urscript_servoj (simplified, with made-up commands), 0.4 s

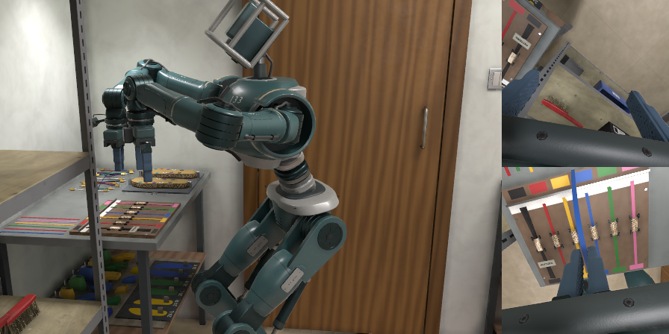R joints 112 39 -110 108 -76 79 -88, 432 -149 167, 1 0 -100, -45 -89 -1, 7. L joints 101 44 -84 113 -77 100 -110, 401 162 231, 0 0 -100, 0 100 0, 110. Torso joints 265. Base. Camera 582 1465 582, -33 -91 -26, -94 34 0
right: servoj([1.9504, 0.6813, -1.9136, 1.8896, -1.3283, 1.3868, -1.5417])
right: rq_move(238)
left: servoj([1.7616, 0.7746, -1.4591, 1.9643, -1.3474, 1.7424, -1.9246])
left: rq_move(0)
set_torso([0.265])
set_base([0.000, 0.000, 0.0000])

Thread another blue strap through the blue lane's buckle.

right: servoj([1.9930, 0.6594, -1.8903, 2.2196, -1.3298, 1.3283, -1.1996])
left: servoj([1.7607, 0.7740, -1.4598, 1.9647, -1.3490, 1.7414, -1.9243])
set_base([0.000, 0.000, 0.0002])
